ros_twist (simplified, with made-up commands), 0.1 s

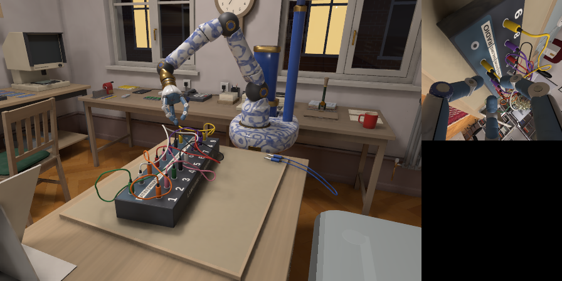R 445 -243 155, 56 47 -68, 52 44 73, 29, tips 0 -22 146, 19 11 147, -20 12 147. Base. Camera 1405 236 478, -88 -31 -36, -33 94 1

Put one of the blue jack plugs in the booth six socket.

twist: {linear: {x: -0.007, y: 0.034, z: 0.028}, angular: {x: -0.17, y: 0.05, z: -0.01}}
gripper: {position: 0.028}
thumb: {thumb_x: 0.000, thumb_y: 0.009, thumb_z: 0.000}
index: {index_x: -0.016, index_y: -0.011, index_z: -0.004}
middle: {middle_x: 0.000, middle_y: 0.000, middle_z: 0.000}
cmd_vel: {linear: {x: 0.000, y: 0.000}, angular: {z: 0.00}}
